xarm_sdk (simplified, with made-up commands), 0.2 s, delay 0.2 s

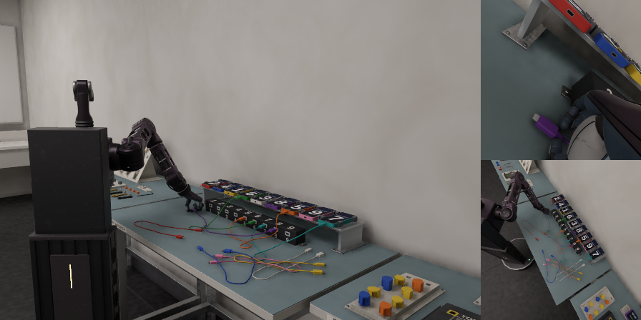R 388 -380 -2, 0 0 -100, 38 -92 0, 8, tips 15 24 91, 15 54 92, 6 36 62, -8 34 56, -18 33 50. Base. Camera -1469 -525 569, 99 -4 -17, -4 -100 1
arm.set_servo_cartesian([387.6, -380.0, -2.1, 179.9, -0.2, 22.5])
arm.set_gripper_position(88)
arm.move_thumb(14.7, 24.5, 90.5)
arm.move_index(14.6, 54.4, 91.5)
arm.move_middle(5.6, 36.4, 61.8)
arm.move_ring(-8.3, 33.7, 55.7)
arm.move_little(-18.0, 32.7, 49.9)
base.move(0.0, 0.0, 0.0)

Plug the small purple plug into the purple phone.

arm.set_servo_cartesian([387.0, -379.9, -2.6, 179.9, -0.2, 22.5])
arm.set_gripper_position(22)
arm.move_thumb(14.7, 28.5, 90.5)
arm.move_index(15.6, 49.5, 91.6)
arm.move_middle(5.5, 36.5, 61.3)
arm.move_little(-17.3, 32.8, 49.1)
